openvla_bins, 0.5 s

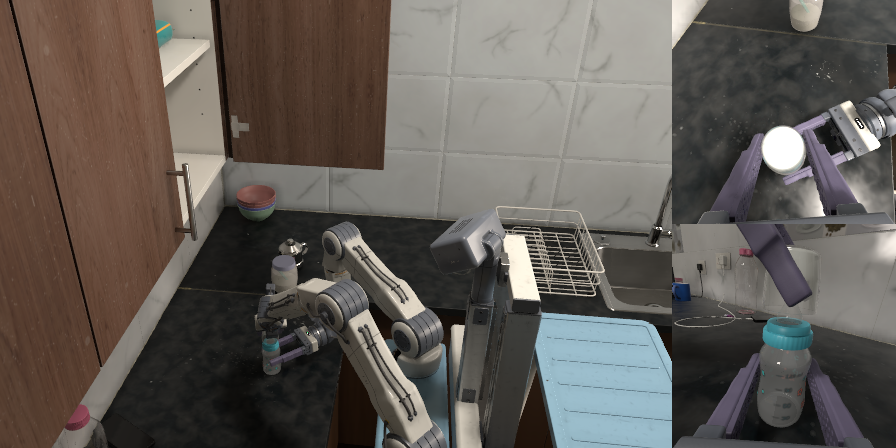R -192 380 1821, -87 32 -37, -48 -44 75, 50. L -187 303 1786, -12 37 92, 98 -9 16, 45. Camera 1305, 0 -86 -51

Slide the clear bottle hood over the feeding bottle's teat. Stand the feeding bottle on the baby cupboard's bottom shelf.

128 128 128 128 128 128 126 128 132 131 128 128 128 108
